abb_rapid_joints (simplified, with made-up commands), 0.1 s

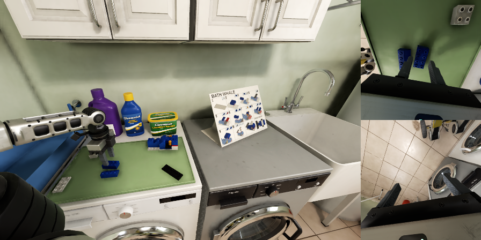R joints -10 107 31 134 -64 92 -129, 278 -292 1087, 0 0 -100, 0 100 0, 110. L joints 97 105 -109 99 86 -79 -61, 273 559 906, 0 0 -100, 83 56 0, 41. Torso joints 431. Base. Head 36 29. Camera 114 53 1332, 71 52 -48, 59 -81 0
T_ROB_R: MoveAbsJ [-10.0,106.8,30.9,134.5,-64.1,92.2,-128.9], v10, fine, tool0;
T_ROB_R: g_MoveTo 110.0;
T_ROB_L: MoveAbsJ [97.5,104.9,-108.7,99.2,86.3,-78.9,-60.8], v10, fine, tool0;
T_ROB_L: g_MoveTo 41.4;
Set_torso [431.2];
Set_base [0.0,0.0,0.0];
Set_head [36.0,28.6];

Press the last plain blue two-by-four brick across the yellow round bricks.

T_ROB_R: MoveAbsJ [-10.1,106.8,30.9,134.5,-64.1,92.2,-128.9], v10, fine, tool0;
T_ROB_L: MoveAbsJ [96.9,104.4,-109.6,98.6,86.4,-77.3,-60.8], v40, fine, tool0;
Set_head [35.9,28.6];
